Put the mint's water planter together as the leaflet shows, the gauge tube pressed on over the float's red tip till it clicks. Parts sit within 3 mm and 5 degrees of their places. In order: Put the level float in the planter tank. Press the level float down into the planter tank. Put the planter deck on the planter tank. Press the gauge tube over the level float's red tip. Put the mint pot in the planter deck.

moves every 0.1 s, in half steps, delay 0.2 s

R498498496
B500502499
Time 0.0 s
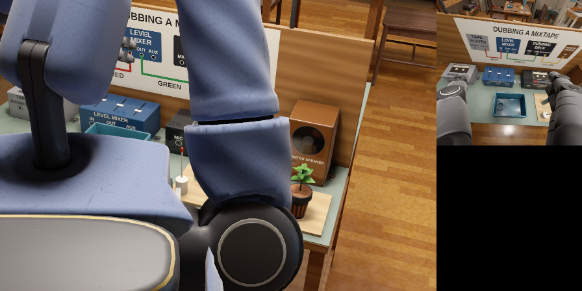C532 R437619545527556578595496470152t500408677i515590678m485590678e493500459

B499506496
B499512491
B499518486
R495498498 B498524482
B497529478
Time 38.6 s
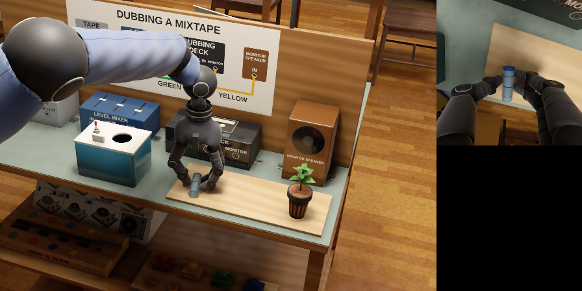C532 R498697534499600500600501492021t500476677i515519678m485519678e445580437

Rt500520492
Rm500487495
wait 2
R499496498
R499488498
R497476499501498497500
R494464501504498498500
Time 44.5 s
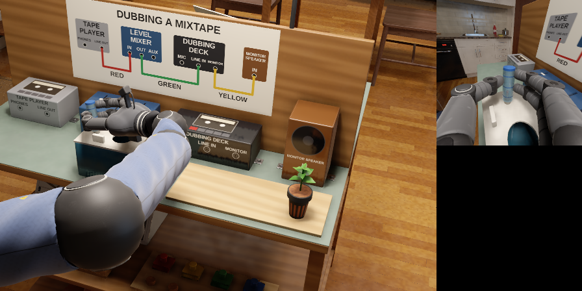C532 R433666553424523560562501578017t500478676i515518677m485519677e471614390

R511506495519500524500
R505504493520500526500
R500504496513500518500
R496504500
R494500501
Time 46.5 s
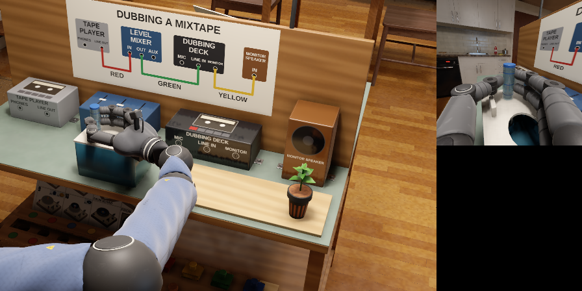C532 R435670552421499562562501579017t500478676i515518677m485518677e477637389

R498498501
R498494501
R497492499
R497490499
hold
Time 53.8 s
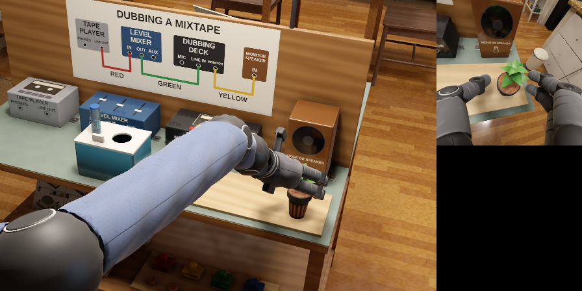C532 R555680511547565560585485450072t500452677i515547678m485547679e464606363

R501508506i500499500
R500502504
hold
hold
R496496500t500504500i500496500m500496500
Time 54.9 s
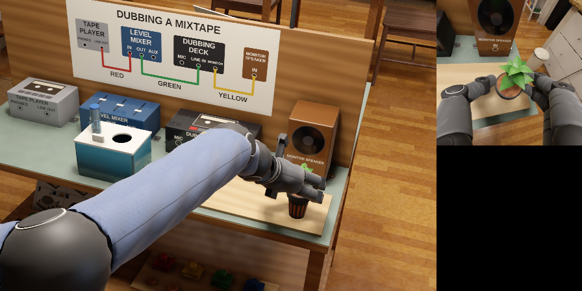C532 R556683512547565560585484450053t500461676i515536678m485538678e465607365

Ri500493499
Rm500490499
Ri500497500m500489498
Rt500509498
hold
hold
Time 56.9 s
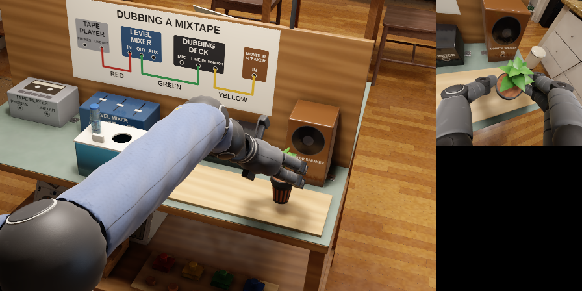C532 R541674516554565554578485440047t500464676i515530677m485537678e463602367

R394470535498526501500
R394470535498528501500
R393470536498528501500e470434597
R394472538498528501500e463432606
R395472537498528501500e455432612
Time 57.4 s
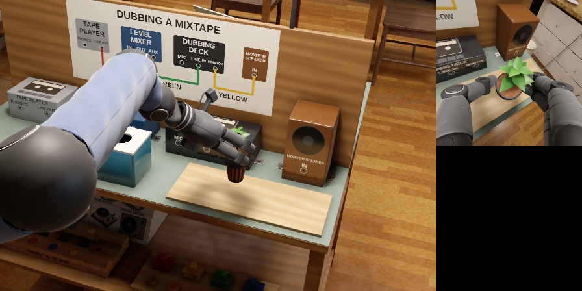C532 R514667525565565539561485422047t500464676i515530677m485537678e457586386

R403476533498526501500e444430611
R409476532498524501500e442438607
R407476533498524501500e443450609
R402476536497526499500e437456616
R396476538497528499500e431462622
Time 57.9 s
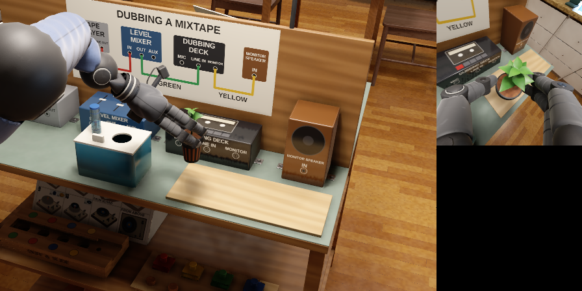C532 R489660533572565523542486410047t500464676i515530677m485537678e442568414

R395476541500528500500e426468620
R399476539499528498500e410462614
R403478539497526499500e385454611
R410480538497524499500e373454599
R417480535499522498500e369458588
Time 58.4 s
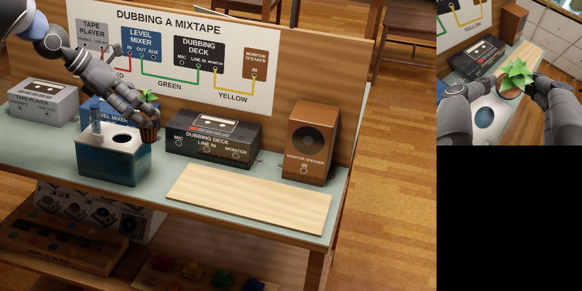C532 R465655542576565506520485403047t500464676i515530677m485537678e425559438

R433484527500518500500e386468568
R453488519500512500500e420482546
R473492509500508500500e458494528
Re485500514
hold
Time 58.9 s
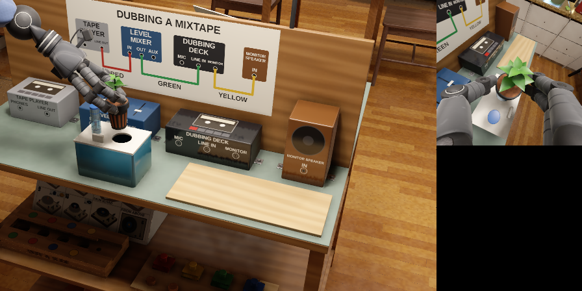C532 R447652549577564493504485401047t500464676i515530677m485537678e394548458

hold
hold
hold
R496498502
hold
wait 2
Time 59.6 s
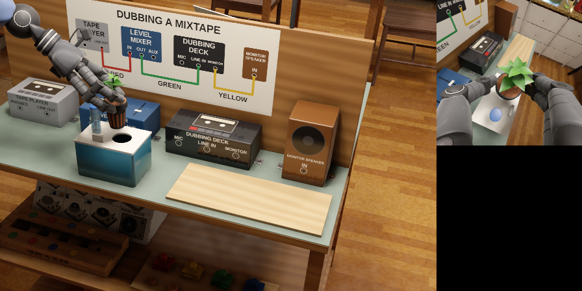C532 R447652549576564493503485401047t500464676i515530677m485537678e391548460

R500504500e496502504
R503512501e487500509
R505522502498500501500e482500513
R507530501e495506516
R506540499e513516516
R506546499e521522519
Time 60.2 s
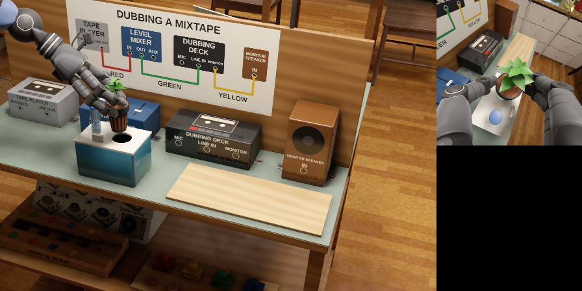C532 R448656549576564492503484401047t500464676i515530677m485537678e388548462

R502546499500498500500e519522520
R497542499e517520521
R496534500e514518520
R496526502e511516517
R496522502
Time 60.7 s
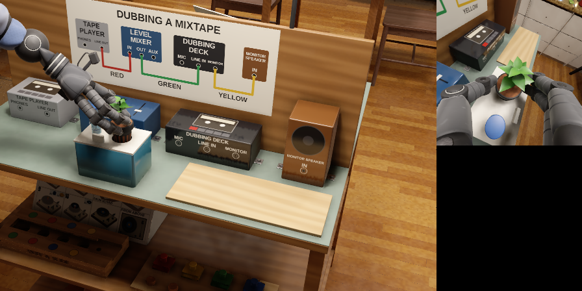C532 R450669549576564492504484401047t500464676i515530677m485537678e392553467

R496516500
R497508499
R497502499
hold
R498502501
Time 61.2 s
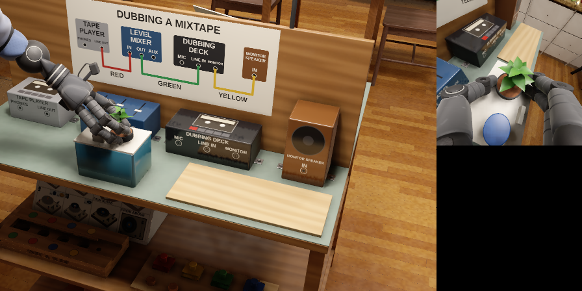C532 R450673549576564493504484401047t500465676i515530677m485537678e393554468

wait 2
Rt500504499i500499500m500494499
Rt500499500i500499500m500499500
Rt500498500i500501500m500501500
Rt500497500i500503500m500503500
Rt500496500i500504500m500504500
Rt500492501i500509500m500506500
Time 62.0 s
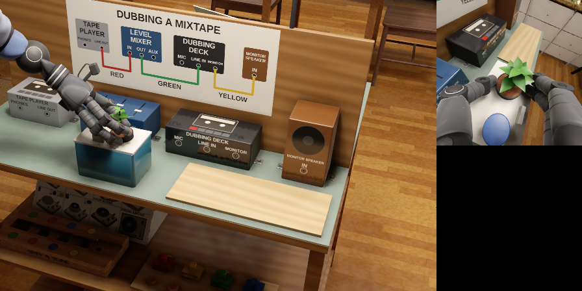C532 R450673549576564493504485401049t500464675i515532677m485539678e394555468

Rt500490501i500508501m500505500
Rt500489502m500502500
Rt500489502i500503501m500499500
Rt500489502
Ri500501500
Rt500490501i500501500
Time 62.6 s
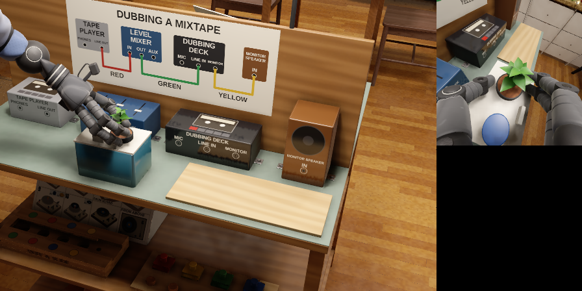C532 R450673549576564493504485401062t500458676i515541678m485543678e394554468

hold
Rt500491501
Rt500491501
R495500503
R492494502
R485482501t500494501
R477466503t500502500
R468450503t500507499
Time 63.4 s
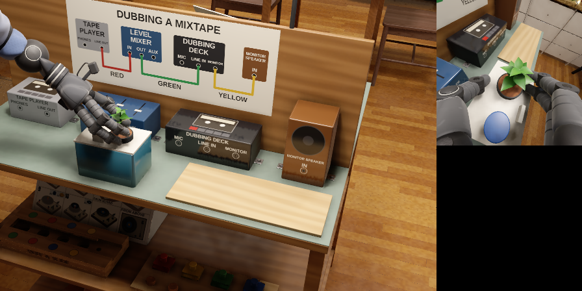C532 R449672549576564493504485401072t500448677i515542678m485543678e393554468

R463440503t500507499e439466490
R459432503e418460487
R453426505t500502500e433466482
R457428504e455474482
R463434503
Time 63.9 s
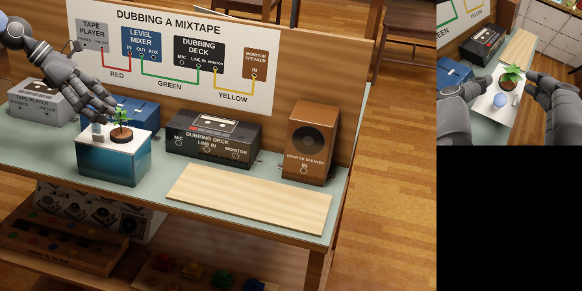C532 R438656550576564493504484401065t500455676i515542678m485543678e377544463

R470448502
R477464503
R487478502
R494490501
hold
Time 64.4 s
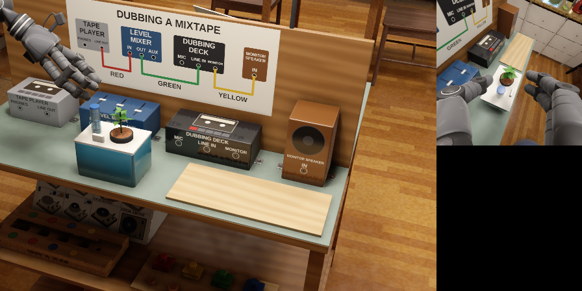C532 R432644551576564493504484401064t500456677i515542678m485543678e370540459

hold
hold
hold
hold
R499500498
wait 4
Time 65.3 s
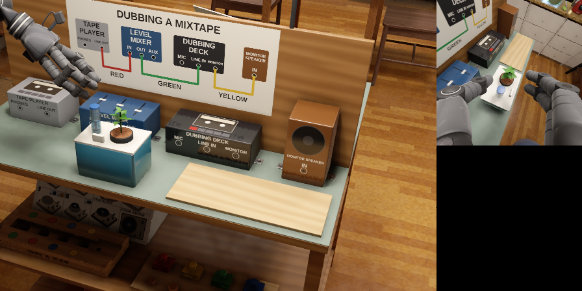C532 R432644550576564493504484401064t500456677i515542678m485543678e370540459

hold
hold
hold
hold
hold
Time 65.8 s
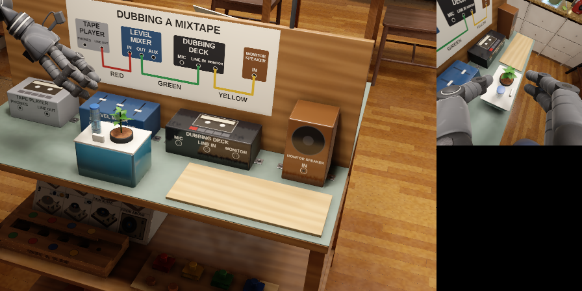C532 R432644550576564493504484401064t500456677i515542678m485543678e370540459

hold
hold
hold
hold
hold
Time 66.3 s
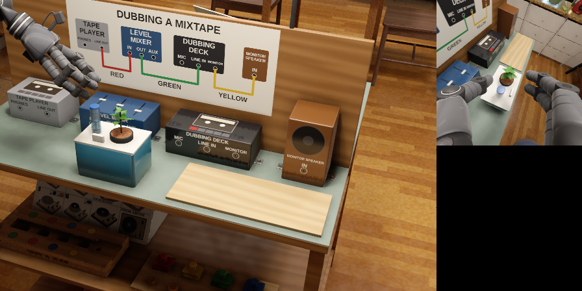C532 R432644550576564493504484401064t500456677i515542678m485543678e370540459

done
